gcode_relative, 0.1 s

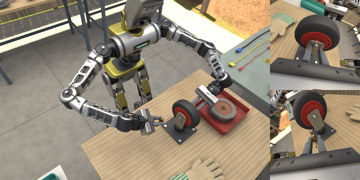R 497 -177 134, 20 85 -48, 91 -34 -23, 18. L 545 -9 149, -5 -83 -56, -99 -3 13, 23. Base. Camera 777 -563 918, -50 40 -77, 59 81 3

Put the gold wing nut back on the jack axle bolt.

T1 G91 G1 X9.8 Y2.4 Z3.0 A5.0 B-3.3 C3.2 S0.0
T2 G91 G1 X0.0 Y0.0 Z0.0 A0.0 B0.0 C0.0 S0.0
